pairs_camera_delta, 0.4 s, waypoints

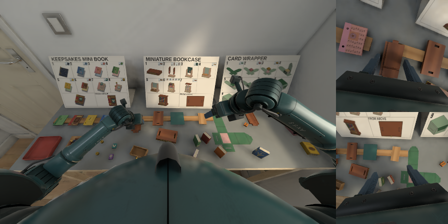R 205 6 474, -12 24 96, 96 -21 17, 80. L -179 61 630, 2 23 97, 100 -9 0, 64. Base. Head 0 50. Camera 539, 0 -65 -76

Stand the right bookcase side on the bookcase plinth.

L: position x=+0 y=+1 z=+0 grip=-15
